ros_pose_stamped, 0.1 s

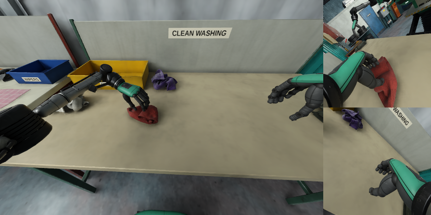R 440 -359 1001, 0 1 -100, 100 10 0, 59, tips 15 10 124, 21 84 126, 4 84 126, -12 85 122, -28 87 109. L 553 135 872, -15 -35 -93, 36 85 -38, 46, tips 15 -16 124, 21 -77 125, 4 -78 125, -12 -78 121, -27 -79 109. Base. Head 3 32. Camera 177 4 1233, 73 4 -68, 5 -100 -1
right_pose: {position: {x: 0.4402, y: -0.3589, z: 1.0009}, orientation: {x: -0.672, y: -0.741, z: -0.002, w: 0.005}}
right_gripper: {position: 0.0595}
right_thumb: {thumb_x: 0.0147, thumb_y: 0.0095, thumb_z: 0.1244}
right_index: {index_x: 0.0209, index_y: 0.0842, index_z: 0.1255}
right_middle: {middle_x: 0.0040, middle_y: 0.0839, middle_z: 0.1256}
right_ring: {ring_x: -0.0122, ring_y: 0.0855, ring_z: 0.1219}
right_little: {little_x: -0.0278, little_y: 0.0866, little_z: 0.1090}
left_pose: {position: {x: 0.5526, y: 0.1349, z: 0.8725}, orientation: {x: -0.194, y: -0.962, z: 0.189, w: 0.041}}
left_gripper: {position: 0.0464}
left_thumb: {thumb_x: 0.0150, thumb_y: -0.0161, thumb_z: 0.1244}
left_index: {index_x: 0.0208, index_y: -0.0774, index_z: 0.1253}
left_middle: {middle_x: 0.0041, middle_y: -0.0776, middle_z: 0.1254}
left_ring: {ring_x: -0.0122, ring_y: -0.0779, ring_z: 0.1215}
left_little: {little_x: -0.0272, little_y: -0.0794, little_z: 0.1093}
base: {forward: 0.0000, left: 0.0000, turn_left: 0.000}
head: {pan: 0.050, tilt: 0.550}

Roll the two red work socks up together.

right_pose: {position: {x: 0.4401, y: -0.3590, z: 1.0010}, orientation: {x: -0.672, y: -0.740, z: -0.002, w: 0.005}}
right_gripper: {position: 0.0593}
right_thumb: {thumb_x: 0.0148, thumb_y: 0.0097, thumb_z: 0.1245}
right_index: {index_x: 0.0210, index_y: 0.0840, index_z: 0.1255}
right_middle: {middle_x: 0.0040, middle_y: 0.0840, middle_z: 0.1256}
right_ring: {ring_x: -0.0122, ring_y: 0.0853, ring_z: 0.1219}
left_pose: {position: {x: 0.5534, y: 0.1379, z: 0.8726}, orientation: {x: -0.196, y: -0.969, z: 0.150, w: 0.029}}
left_gripper: {position: 0.0463}
left_thumb: {thumb_x: 0.0149, thumb_y: -0.0163, thumb_z: 0.1244}
left_index: {index_x: 0.0207, index_y: -0.0781, index_z: 0.1249}
left_middle: {middle_x: 0.0037, middle_y: -0.0780, middle_z: 0.1256}
left_ring: {ring_x: -0.0121, ring_y: -0.0780, ring_z: 0.1214}
left_little: {little_x: -0.0273, little_y: -0.0795, little_z: 0.1098}
base: {forward: 0.0000, left: -0.0002, turn_left: 0.000}
